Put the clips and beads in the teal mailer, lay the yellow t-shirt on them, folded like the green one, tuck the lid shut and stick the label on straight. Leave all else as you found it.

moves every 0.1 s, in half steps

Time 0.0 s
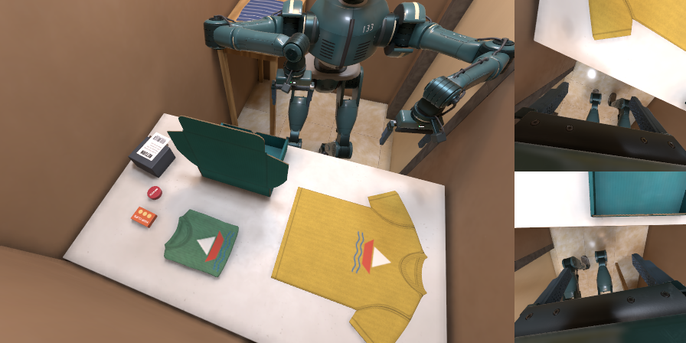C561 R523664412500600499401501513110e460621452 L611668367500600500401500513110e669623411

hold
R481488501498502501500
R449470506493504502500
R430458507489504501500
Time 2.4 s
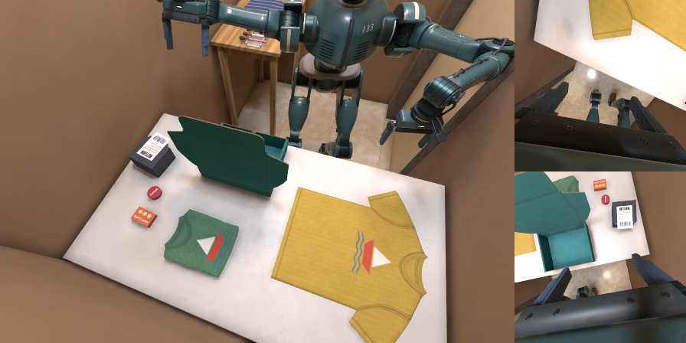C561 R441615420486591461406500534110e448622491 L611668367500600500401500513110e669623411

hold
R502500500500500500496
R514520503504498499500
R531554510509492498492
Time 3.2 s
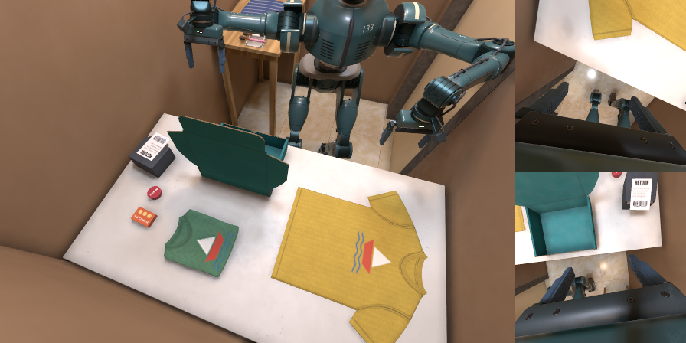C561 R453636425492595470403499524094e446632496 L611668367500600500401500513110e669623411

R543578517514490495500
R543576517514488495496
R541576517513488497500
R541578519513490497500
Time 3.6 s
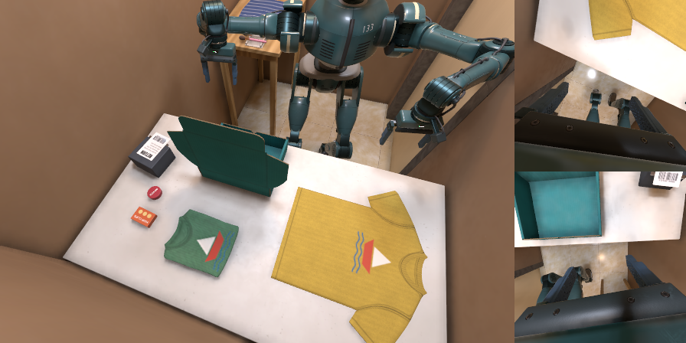C561 R462653428496598479401499516090e445639499 L611668367500600500401500513110e669623411

R531558514511492497500
R515524506
hold
hold
hold
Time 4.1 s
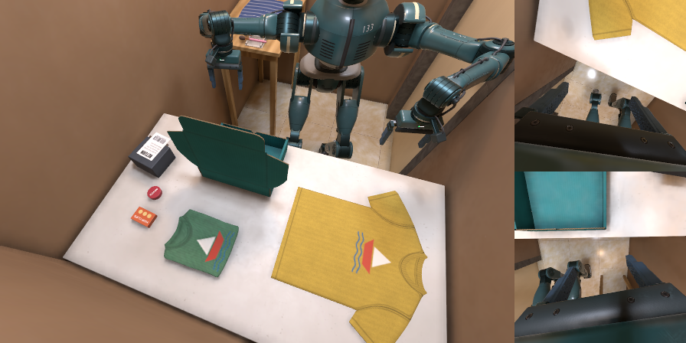C561 R465658429498598483401500513090e445641501 L611668367500600500401500513110e669623411

hold
B501500500
B507498497
B516495493
B528491488
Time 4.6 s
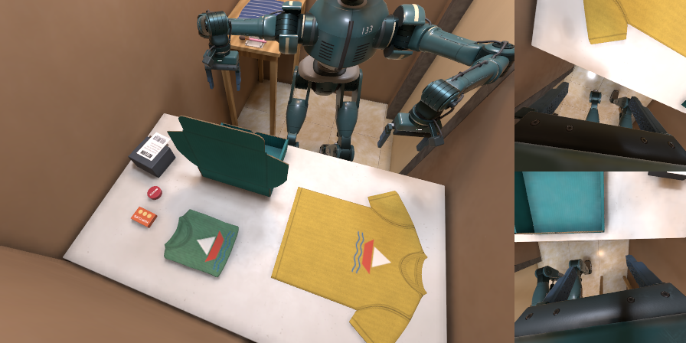C561 R462658427497598483401500515090e444641499 L607668362500600499401500514110e667623407

B538488483
B547485479
B554483477
B558481475
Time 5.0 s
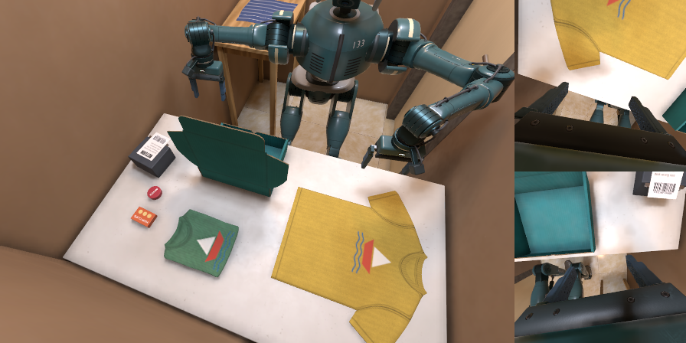C561 R448658414496598483402500521090e435641489 L588668341500600500402500520110e653623383

B560480473
B561479473
B560480474
B557482475
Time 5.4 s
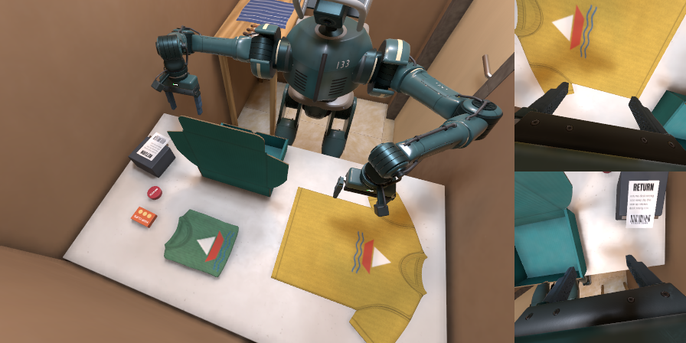C561 R428658400495598483404500529090e422641476 L562668315500600500404500528110e630623353

B551484477
B543486480
B535488484
B526492489
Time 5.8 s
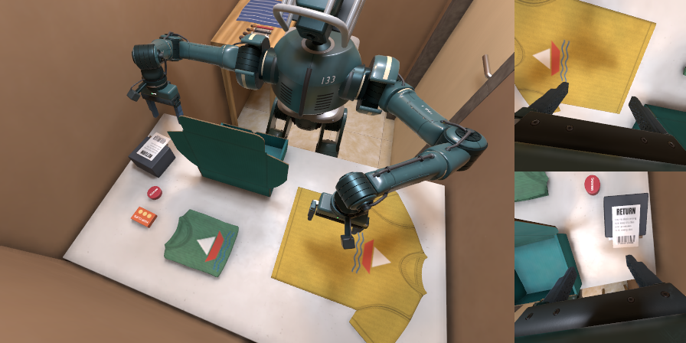C561 R415658392494599484406500535090e412641467 L543668300500600500406500534110e612623331

B514496494
hold
hold
hold
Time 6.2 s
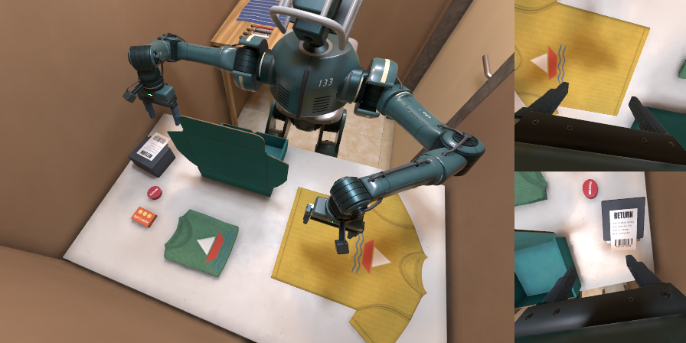C561 R414658391494598484406500535090e410641465 L542668298500600500406500534110e609623328

hold
hold
hold
R477498476502498499496
R453494449507498498495
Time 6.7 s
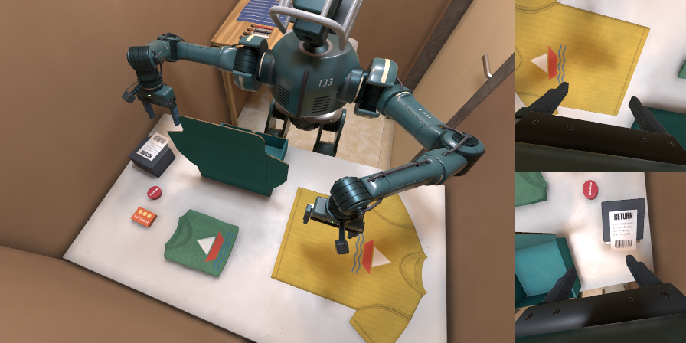C561 R412658389494599484406500535087e410640464 L542668298500600500406500534110e609623328

R451496434507498498500
R459498427504500499500
R466502425504500499500
R470504424504500499500
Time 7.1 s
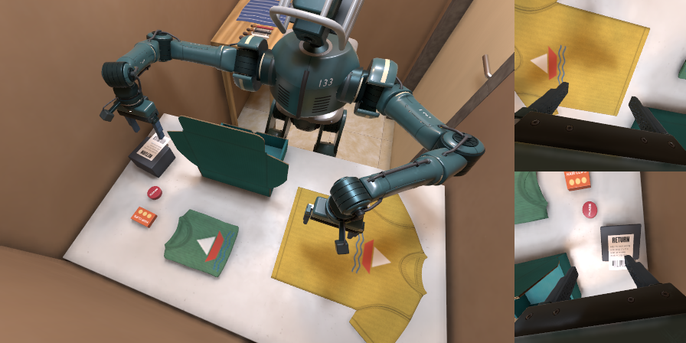C561 R403657376496599489406500534085e408629450 L542668298500600500406500534110e609623328

R470506422e504460429
R472512423502500500497e508464430
R477528428502500500500
R481546437
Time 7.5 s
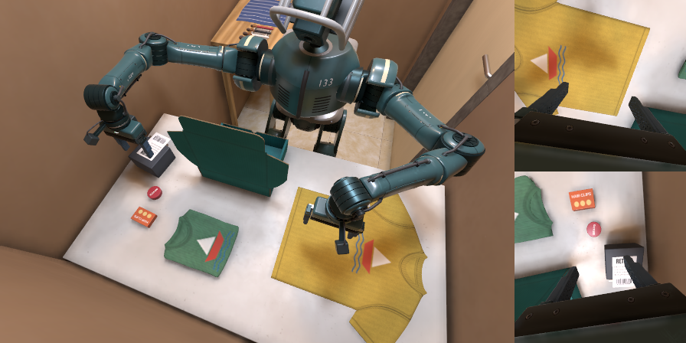C561 R396660358497600492406500534082e409622435 L542668298500600500406500534110e609623328

R486564451500500500500
R493576463
R495582470
R495582472
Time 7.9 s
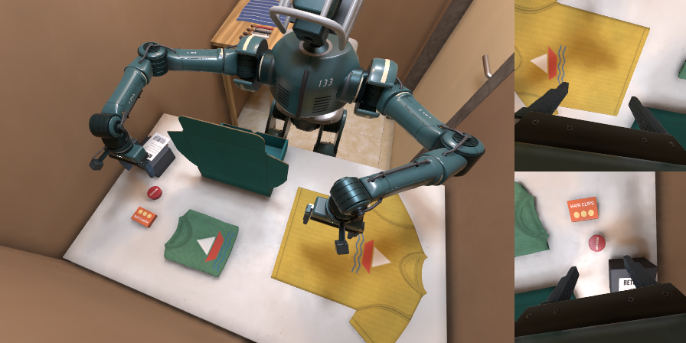C561 R394676349497600492406500534082e409626427 L542668298500600500406500534110e609623328

R496582474
R497574479e502516476
R499544487
hold
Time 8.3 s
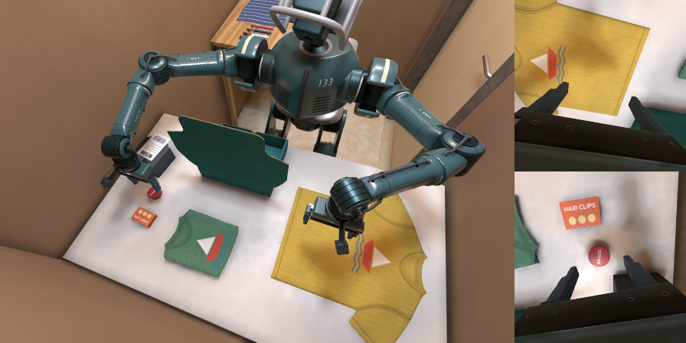C561 R393691344497600492406500534082e410630422 L541668298500600500406500534110e609623328

hold
hold
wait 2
R500522500500500500497
R502546500500500500495
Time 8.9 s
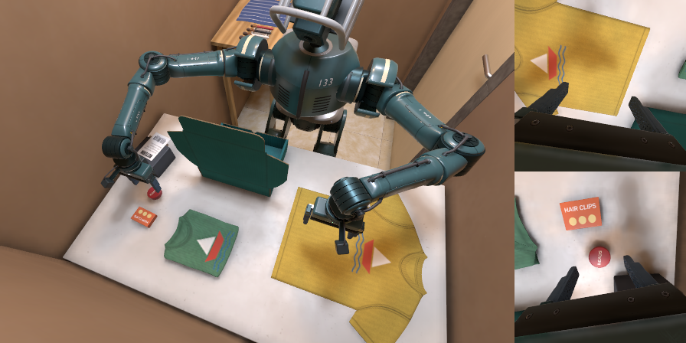C561 R393691344497600492406500534082e410630422 L542668298500600500406500534110e609623328

R503556503
R504548501
R502530500
hold
